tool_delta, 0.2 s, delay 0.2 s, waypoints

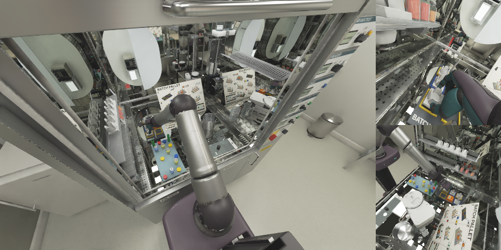R -302 720 643, -26 97 -3, -48 -10 87, 23, tips 15 20 124, 14 73 125, 6 44 66, -10 42 59, -21 41 53. Base. Camera 784, 0 72 70, 100 0 0

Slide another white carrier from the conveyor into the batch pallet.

R497499509502502497486t500505499i501495499m500499499r500500500l500500499 B500499500
